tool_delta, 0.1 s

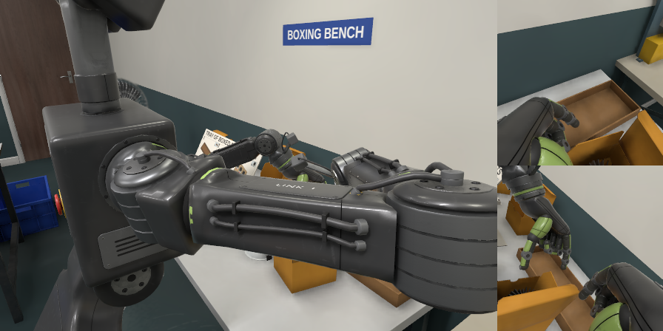R 187 381 658, -8 97 23, 44 -17 88, 37, tips 15 11 124, 15 83 126, 6 44 74, -10 41 66, -22 39 60. L 165 435 795, 8 81 -58, -93 -14 -33, 56, tips 15 2 125, 15 -95 126, 7 -43 74, -10 -40 66, -22 -39 60. Base. Camera 613, -1 36 93, 100 3 0

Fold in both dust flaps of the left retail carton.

R500500500500500500494t500503500i500495500m500500500l500500500 L497500505500500500496t499497500i500504500m500500500r500500500l501500499 B500500500
